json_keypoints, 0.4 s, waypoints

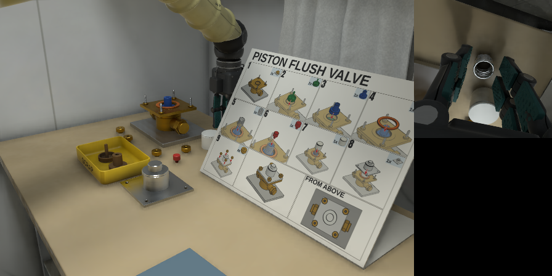R 961 95 44, -1 0 -100, 2 -100 0, 40. Camera 332 -757 437, 51 77 -38, 83 -55 0
{"arm": {"points": [962.3, 95.2, 164.3, 960.9, 125.7, 44.4, 961.9, 65.3, 44.3]}}

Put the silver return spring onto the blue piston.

{"arm": {"points": [960.5, 94.6, 149.0, 959.5, 125.0, 29.1, 960.5, 64.7, 29.0]}}
